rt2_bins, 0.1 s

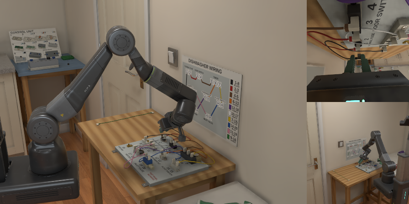R 560 113 68, -19 74 -64, -96 -27 -2, 17. Base. Camera 215 -1306 723, 19 92 -34, 98 -21 -1

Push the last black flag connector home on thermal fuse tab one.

0 128 129 126 128 128 128 255 128 128 128
